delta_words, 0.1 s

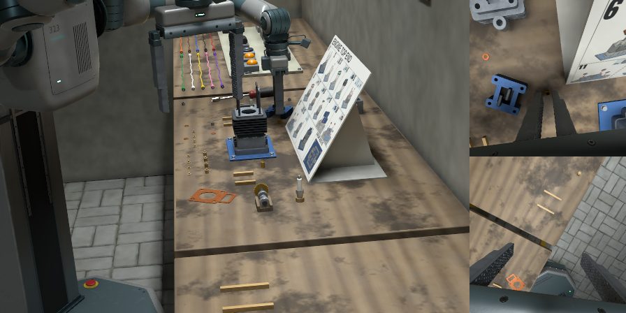R -81 385 1292, 0 100 0, -91 0 -40, 128. L 92 686 2149, 0 100 0, 7 0 -100, 18. Base. Camera 734, -2 36 93, 100 6 0

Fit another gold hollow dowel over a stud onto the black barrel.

R right 0 tipaway 0 L down 4 B500500500
